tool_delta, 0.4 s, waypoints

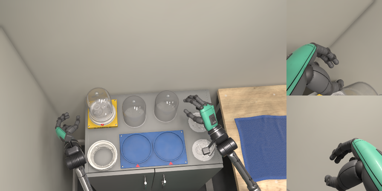R 189 1094 497, -67 43 60, 0 -81 58, 36, tips 15 21 125, 24 72 125, 7 72 125, -10 40 66, -22 39 60. L -294 1179 480, 26 34 90, 96 -16 -22, 36, tips 15 -21 124, 24 -72 125, 6 -72 125, -10 -40 66, -21 -39 60. Camera 1406, 1 90 44, 100 -1 0

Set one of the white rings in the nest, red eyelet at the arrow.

R531486495513546546501t500500499i499500500m500500500r500500500l500500500 L420526523470454522501t500500500i499500500m500500500r500500500l500500500
